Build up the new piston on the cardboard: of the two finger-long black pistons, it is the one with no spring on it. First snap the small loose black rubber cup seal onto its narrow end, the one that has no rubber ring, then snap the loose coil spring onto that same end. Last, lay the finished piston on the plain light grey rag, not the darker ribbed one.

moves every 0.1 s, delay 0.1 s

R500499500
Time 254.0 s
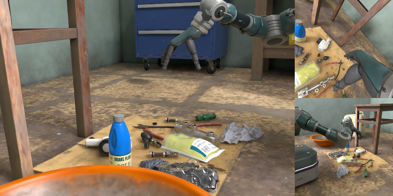C514 R528538523501600500402501521096t515488623i521606624m504606625r487607622l472604602e620510561

Rm500498500
Ri498500500m500481499r500489501l500498501
Ri496500500m500456485r500458494l502476507
Ri495500500m502446462r502437467l506446496
Rm502461457r503451448l507440468
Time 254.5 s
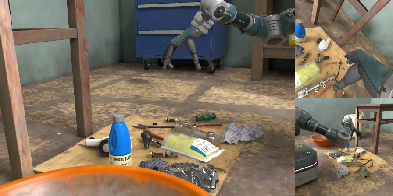C514 R528538523501600500402501521085t515488623i518605624m504570616r487575619l473587608e620510561

Ri498500500m502484471r502479458l505464455
Rl501490466
Rm500499494l500501485
Ri500499500m500500495r500501495
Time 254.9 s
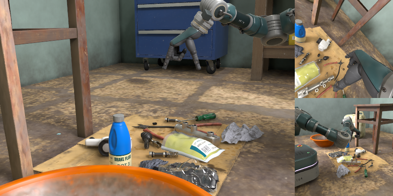C514 R528538523501600500402501521072t515488623i515605624m506544579r490539571l479538566e620510561

R500503504t500506501i500494501l501501497
R500509512t500511501i500489501
R500514518t500512501i500486501l500500499
R500514519t500513500i500486500
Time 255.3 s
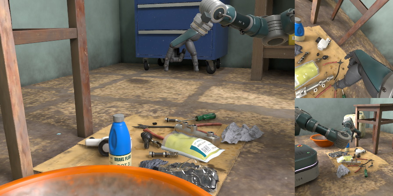C514 R528541526501600500402501521058t515496624i515596625m506544574r490540566l479539560e621510562

R500510515t500512500i500487500
R500505508t500513500i500487500
Rt500513500i500488500
Rt500511500i500489500
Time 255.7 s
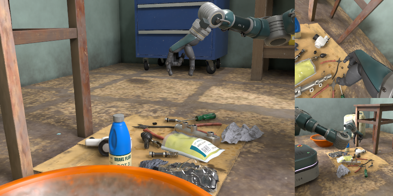C514 R528545531501600499402501521034t515512624i515578625m506544574r490540566l478539560e624510564

Rt500509500i500495500
Rt500507500i500496500
Rt501507499i501490498m500500499r500500499l501500499
R500499499t500501500i499498500m501500500r500500501l501500500
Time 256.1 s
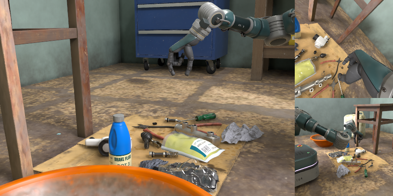C514 R528545531501600499402501521019t515523624i516570625m506544574r490540566l478539560e624510564

Rt500505499i500496499m501500500r500501500
Rt501516496i502487496m500500498r500501498l500500498
Rt500499501i500503501m499500500r500500499l500500501
Rt499494501r500499501l500500501
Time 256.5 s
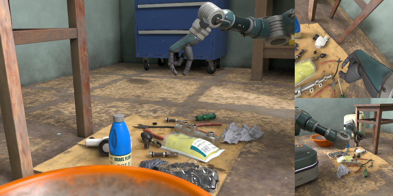C514 R528544530501600499402501521002t516534622i517558623m507544573r490541565l479539558e624510564

Rt499491502
Ri499503500m500500501
R500499499
R500499497498501501500
R499500493495502501500
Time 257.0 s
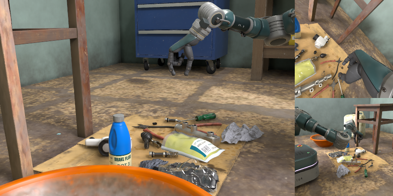C514 R528544530501600499402501521017t515525624i515569625m506544574r490540566l479539560e624511564

R498500490492504502500
R496500487489505502500e500501499
R495500485486506502500
R494499483483507502500e500501500
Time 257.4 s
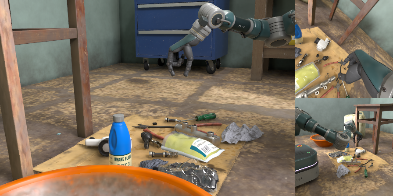C514 R527544526498599489403501526017t515525625i515569625m506544574r490540566l479539560e624512563

R494499479480508502500e501502500
R493496477477510502500e501502500
R493495475474512502500e501503498
R492493475471513501500e502504498
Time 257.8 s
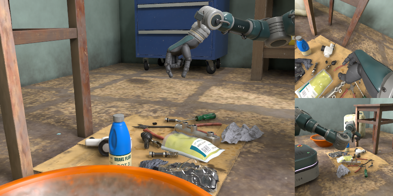C514 R524544518493593464407507535017t515525625i515569625m506544574r490540566l479539560e624512563

R491490474468514500500e501504498
R490486475465516498500e501505498
R489484476463517497500e501505497
R488481479460518496500e502505497
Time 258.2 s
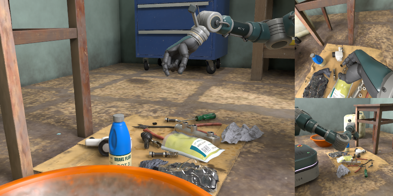C514 R520539506483570431415526547017t515525625i515569625m506544574r490540566l479539560e625514562

R488479482457519494500e502506497
R487477487454520492500e502506498
R486475492452520490500e501506497
R485474497450520488500e501505497
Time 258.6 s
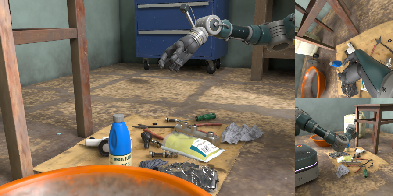C514 R515531499468531410429554544017t515525625i515569625m506544574r490540566l479539560e625516561

R484475503448520487500e502506496
R484478509446520485500e502506496
R484480516444520484500e502507496
R484484522442519483500e502507497
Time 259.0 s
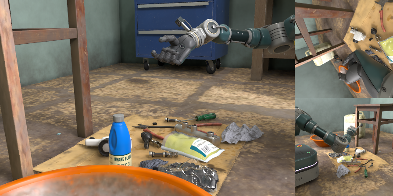C514 R507518499440471426453588504017t515525625i515569625m506544574r490540566l479539560e626518560

R485489527441518483500e502507496
R486494531440518484500e503507496
R488500534438517484500e503508495
R490507536437516485500
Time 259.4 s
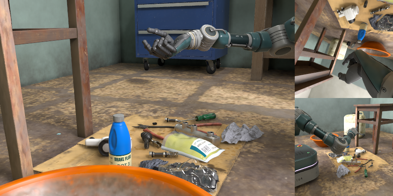C514 R499512512416449480466576445017t515525625i515569625m506544574r490540566l479539560e626520558

R492512538437516486500
R495517539437516488500e503507495
R498522538437517490500e503506496
R500527536437517492500e503507495
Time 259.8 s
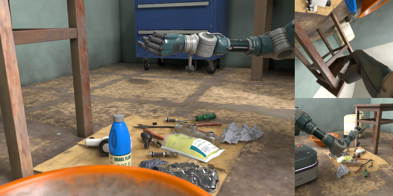C514 R495518530410476537459516410017t515525625i515569625m506544574r490540566l479539560e627523557

R502531534438518493500e502508495
R505533532440519496500e502507495
R508536529442520498500e503507495
R511537527444521500500e503506495
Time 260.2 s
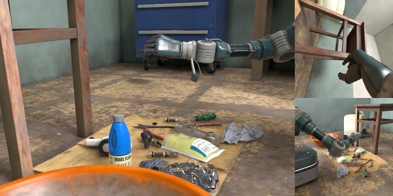C514 R496532545423528557437452439017t515525625i515569625m506544574r490540566l479539560e628525555

R513536525447522501500e503506496
R514535523451523502500e502505497
R515532520455525504500e501505497
R516531518458525505500e500504497
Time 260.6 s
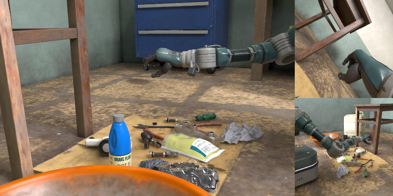C514 R502548555438566542429430507017t515525625i515569625m506544574r490540566l479539560e630527554

R518530517462526505500e501503497
R519529516465526505500e501503497
R519527513469525505500e501503497
R519525511472525505500e501503497
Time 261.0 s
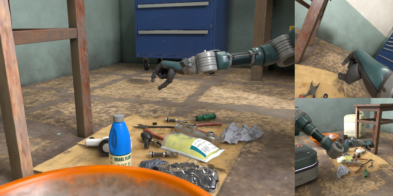C514 R508560560444579524444442559017t515525625i515569625m506544574r490540566l479539560e630529553

R519523510475524505500e500502497
R519522508478523504500e500502498
R519520507481522504500e500502498
R518518505484520503500e500502498
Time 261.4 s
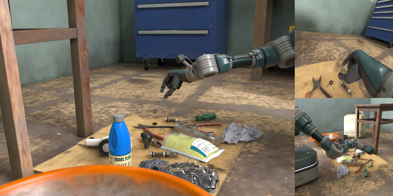C514 R517572565444582511477472593017t515525625i515569625m506544574r490540566l479539560e631530552

R516515505487518502500e500502498
R515513504489515502500e500501499
R513510503491513502500e500501499
R511508502493511501500e500501499
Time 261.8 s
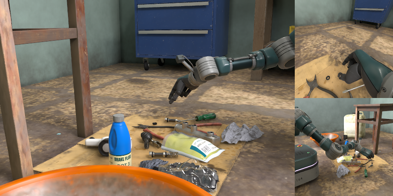C514 R523578567443582509502491600017t515525625i515569625m506544574r490540566l479539560e631531551

R508506501495509501500e499501498
R506504501497506500500e499501499
R503502500498503500500e500500499
hold
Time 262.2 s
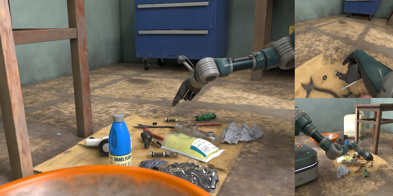C514 R527581567443582509515499599017t515525625i515569625m506544574r490540566l479539560e631531551

R500499500
hold
hold
R500509500
R500519500
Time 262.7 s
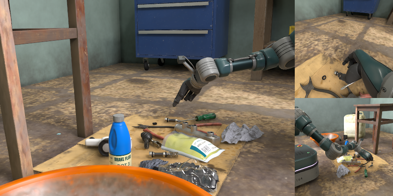C514 R527582567444582509516500599017t515525625i515569625m506544574r490540566l479539560e631531551

R500523499
R500517500
R500509500
hold
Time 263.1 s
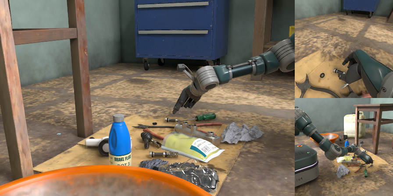C514 R527590567444582509516500599017t515525625i515569625m506544574r490540566l479539560e631533548

R500499500
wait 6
R499504501
R498510501
R497515501
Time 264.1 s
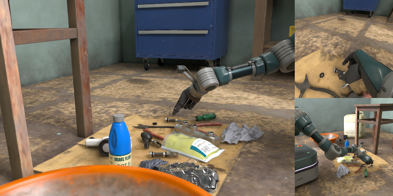C514 R527591568444582509516500599017t515525625i515569625m506544574r490540566l479539560e630533548

R497516502
R497515502
R498513501
R499509500
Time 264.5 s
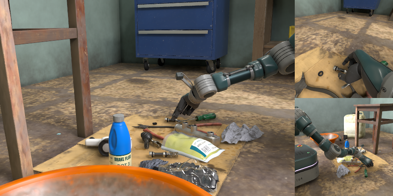C514 R526598569444582509516500599017t515525625i515569625m506544574r490540566l479539560e628534544

R500507500
hold
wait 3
Rt500504500i500498500
Rt500506500i500496500
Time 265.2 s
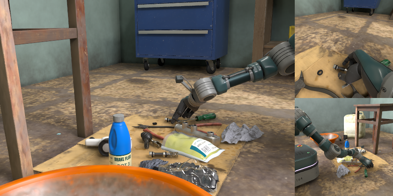C514 R525600569443582509516500599016t515525625i515569625m506544574r490540566l479539560e627535543

Ri500496500
Rt499506500i500496500
R500500500t499505500i500496500
Rt499505500i500496500
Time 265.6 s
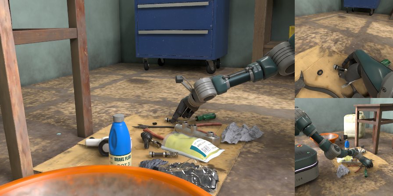C514 R525600568443582509516500599008t516531625i515564625m506544574r490540566l479539560e627535543

Rt499506499i500495500
Rt499506499i501495500
Rt499506499i501495500
Rt499503499i500497499
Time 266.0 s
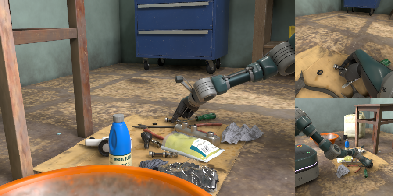C514 R525600568443582509516500599002t517535625i516560626m506544574r490540566l479539560e627535543

Rt499508497i501492497m500500498r500501498l500500498
Rt500514495i502487495m500500497r500500497
Rt500516494i502486494m500500497r500500497l501500497
Rt500514496i502488496m500500497r500500497
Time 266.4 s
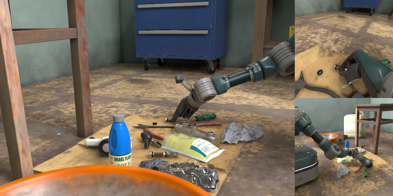C514 R525601568444582509516500599000t517536624i516558625m506544572r490540564l479539558e627535543

Rt499509498i501493498m500500497r500500497l501501497
Rt499507498i501495499m500500497r500500497
Rt500508497i501492497m500500497r500500497l500500498
Rt500510497i502490497m500500497r500500497l500500498
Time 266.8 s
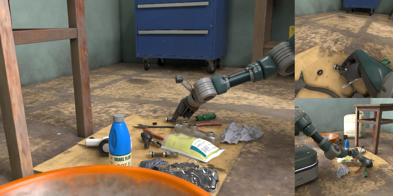C514 R525600568443582509516500599000t516536624i516559626m506544569r490540560l479540555e627535543

R500496500t500509497i501491497m500500497l500500498e500498504
R500488500501500500500t500508498i501493498m500500497r500501498l500501498e502496507
R500484500504497498500t500507498i501494498m500500497
R499486499508492495500m500501498r499502499l500501499
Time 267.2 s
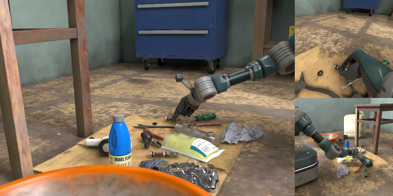C514 R526599569444582509516500599000t516536624i516558625m506544565r490540558l479540553e627534544

R499490499511488492500
R499491499512487490500m500500501
R499491499513487490500
R499491499513487491500
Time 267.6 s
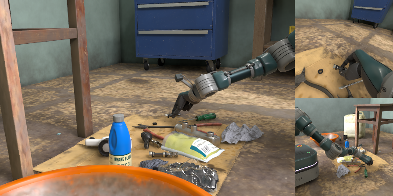C514 R526595568452587514499484599001t516536624i516559625m506545564r490542557l478541552e628532547

R499491499513487491500
R499492499512488490500
R498492498512488490500
R499492499513487491500
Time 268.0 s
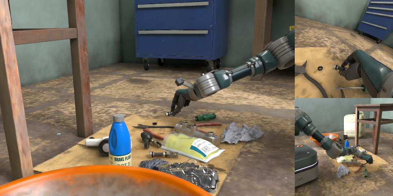C514 R526592568460589521479469593001t516536624i516559625m506544565r490542557l478541552e628530549

R499491499513487491500e499491509
R499492499512487490500
R499492499512487490500
R500493499512487491500t502507498
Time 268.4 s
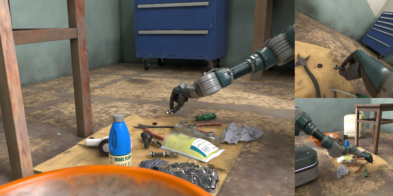C514 R525589568468590530458458580001t516536624i516559625m506544565r490542557l478541552e627527552

R500492498513487491500
R499492499513488491500
R499492499513488490500
R499492498512487490500
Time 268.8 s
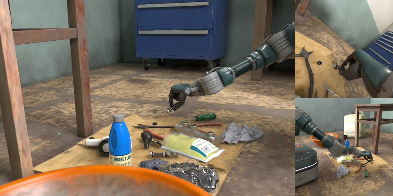C514 R525586568473587541440452563001t517536625i516559625m506544565r490542557l478541552e628525555

R500492498512487491500
R500493499512487491500
R499493498513487491500
R499492499513487490500e499489508
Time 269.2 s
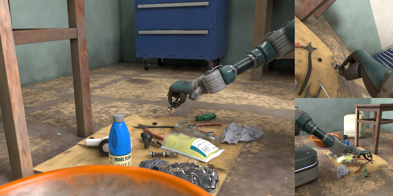C514 R525584568476583549425451545001t517536625i516559625m506544565r490542557l478541552e629522558

R500495498513487490500e498490507
R500497498512488491500e498491506
R501502498512488490500
R500504498512487490500
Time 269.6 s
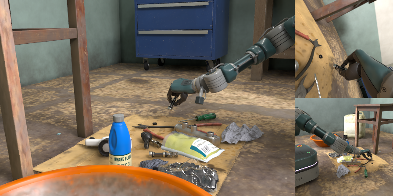C514 R525582568477576561412457520001t517536625i516559625m506544565r490542557l478541552e628518561

R500506498513487490500
R500507499513487491500
R500507499512487491500
R500507500512487491500
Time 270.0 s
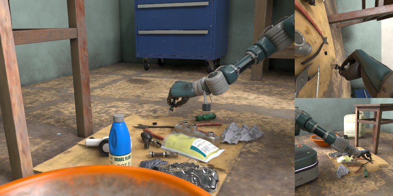C514 R525584568475568569405468496001t517536625i516559625m506544565r490542557l478541552e628516562

R501507499513487490500
R501507499513488490500
R501507499512488491500
R500507499512487491500
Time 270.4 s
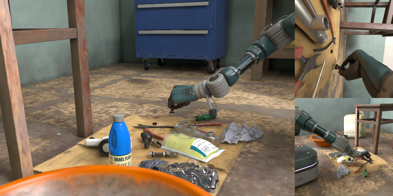C514 R525587568471559576404484476001t517536625i516559625m506544565r490542557l478541552e627515563

R501508500510489492500
R500510500507493495500
R501510499503497497500
R500505499501499499500
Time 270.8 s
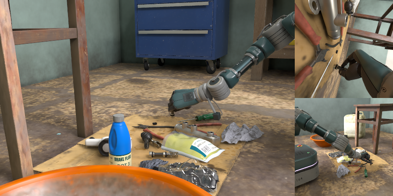C514 R525591568466552578408496462001t517536625i516559625m506544565r490542557l478541552e626514562

hold
hold
hold
R500503500e497500498
R500506500
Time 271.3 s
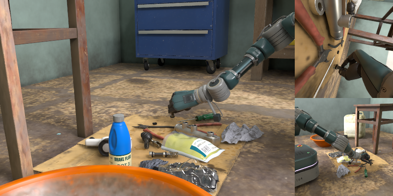C514 R525592567466552578408497462001t517536625i516559625m506544565r490542557l478541552e626515562

R500508499
R500506499
R501505500
R500503500
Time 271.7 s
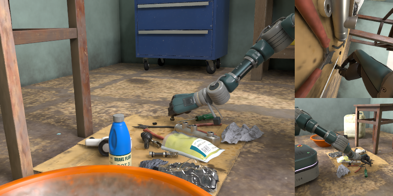C514 R525595567466552578408497461001t517536625i516559625m506544565r490542557l478541552e625516560

hold
hold
R501500500t501508498i501493498
Rt501509497i501491497m500500499r500501500
Rt501511496i501489496r500501499
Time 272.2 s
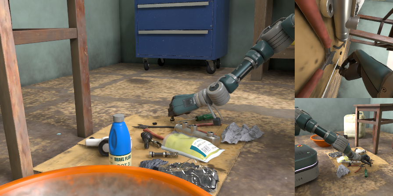C514 R525595567466552578408497462000t516536624i516559625m506544565r490542557l478541552e625517560

Rt501509497i501492498
Rt500497501i499506502m500500501r500501500
Rt500481503i499523503m500498503r500499502l500500501
Rt499466502i499539499m500499507r500498506
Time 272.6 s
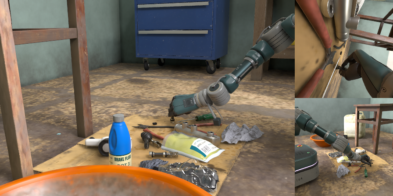C514 R525596567466552578408497462004t516535625i515562627m507544564r490543557l478541552e625517560

Rt499460499m500500504r500499504l500499504
Rt500472497i501523496m500500506r500499506l501498507
Rt500483496m500500505r500499505
Rr500499503
